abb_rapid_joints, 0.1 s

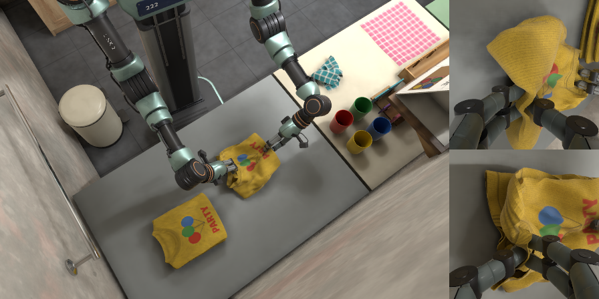R joints 24 -8 64 28 -88 -92, 532 -37 72, -4 57 -82, -6 82 57, 0, tips 0 -6 143, 12 8 146, -12 7 144. L joints 17 6 69 49 -86 89, 521 125 73, 5 -68 -73, 5 -73 69, 0, tips 0 8 147, 12 -6 148, -12 -6 149. Torso joints 818. Base. Camera 802 -203 1197, -29 16 -94, 45 89 1
T_ROB_R: MoveAbsJ [23.7,-7.8,63.5,27.9,-87.9,-92.4], vmax, fine, tool0;
T_ROB_R: g_MoveTo 0.0;
T_ROB_R: Set_thumb [0.0,-5.5,142.6];
T_ROB_R: Set_index [11.5,7.8,145.5];
T_ROB_R: Set_middle [-11.5,6.7,144.3];
T_ROB_L: MoveAbsJ [17.5,5.8,69.1,48.9,-86.2,89.3], vmax, fine, tool0;
T_ROB_L: g_MoveTo 0.0;
T_ROB_L: Set_thumb [0.0,7.7,146.9];
T_ROB_L: Set_index [11.5,-6.1,147.7];
T_ROB_L: Set_middle [-11.5,-5.6,148.8];
Set_torso [818.5];
Set_base [0.0,0.0,0.0];

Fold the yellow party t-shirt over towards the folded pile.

T_ROB_R: MoveAbsJ [24.1,-6.8,63.1,28.8,-88.0,-92.5], vmax, fine, tool0;
T_ROB_R: Set_thumb [0.0,1.2,139.5];
T_ROB_R: Set_index [11.5,0.0,142.3];
T_ROB_R: Set_middle [-11.5,2.1,142.3];
T_ROB_L: MoveAbsJ [18.3,4.7,68.2,47.9,-85.8,89.3], vmax, fine, tool0;
T_ROB_L: Set_thumb [0.0,-9.0,138.9];
T_ROB_L: Set_index [11.5,7.2,142.0];
T_ROB_L: Set_middle [-11.5,10.0,141.8];
Set_base [-3.0,3.8,0.3];
